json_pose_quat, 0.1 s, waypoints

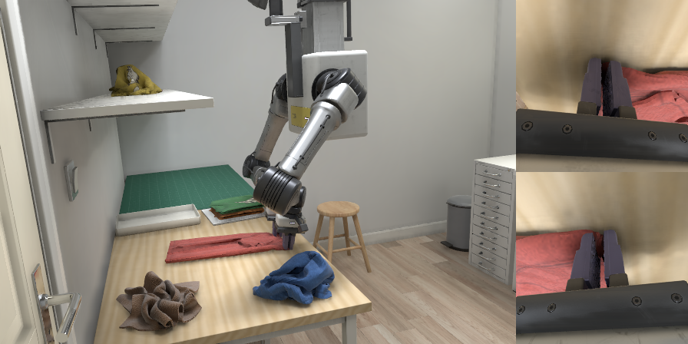R 186 -35 15, 16 -2 -99, -98 13 -16, 9. L 189 94 16, 16 -2 -99, 98 -12 16, 7. Base. Camera 599 1384 576, -24 -95 -22, -97 25 -6
{"right": {"position": [0.186, -0.035, 0.015], "rotation": [0.055, -0.658, 0.748, -0.059], "gripper": 0.009}, "left": {"position": [0.189, 0.094, 0.016], "rotation": [0.060, 0.747, 0.660, 0.054], "gripper": 0.007}, "base": [0.000, 0.000, 0.000]}

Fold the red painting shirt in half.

{"right": {"position": [0.191, -0.036, 0.013], "rotation": [0.055, -0.658, 0.749, -0.062], "gripper": 0.006}, "left": {"position": [0.192, 0.093, 0.014], "rotation": [0.060, 0.747, 0.659, 0.055], "gripper": 0.006}, "base": [0.000, 0.000, -0.001]}
